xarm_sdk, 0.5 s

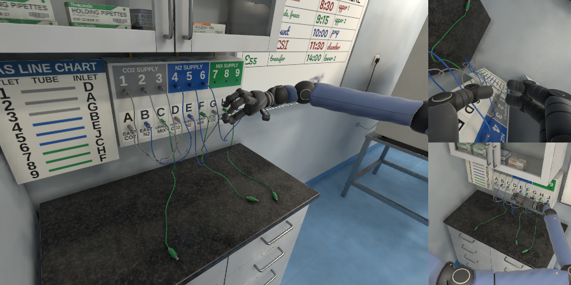R 850 -237 374, 23 96 -15, -45 24 86, 22, tips 0 -23 159, 15 22 160, -15 22 160. Base. Camera 367 319 644, 60 -64 -47, -70 -71 7
arm.set_servo_cartesian([849.6, -237.2, 374.0, 99.7, 29.0, 171.2])
arm.set_gripper_position(125)
arm.move_thumb(0.0, -23.0, 158.6)
arm.move_index(15.2, 22.0, 159.8)
arm.move_middle(-15.2, 21.7, 160.2)
base.move(0.0, 0.0, 0.0)

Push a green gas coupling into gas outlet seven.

arm.set_servo_cartesian([814.8, -111.6, 293.3, 151.1, 57.1, 226.1])
arm.move_thumb(0.0, -22.8, 158.6)
arm.move_index(15.2, 22.3, 159.9)
arm.move_middle(-15.2, 22.0, 160.2)
base.move(-0.1, 0.0, -0.1)
